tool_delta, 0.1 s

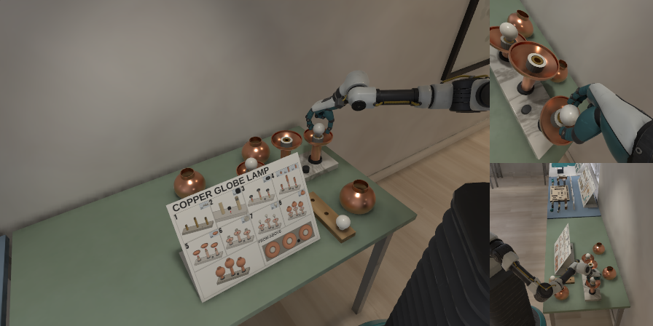R 253 668 1000, 1 100 0, -84 1 55, 50, tips 16 14 125, 24 79 126, 6 79 126, -10 40 66, -22 39 59. Base. Camera 857, -3 64 77, 100 5 0

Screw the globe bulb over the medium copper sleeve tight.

R499501499500501463501t500500500i500500500m500501500r500500500l500500500 B500500500
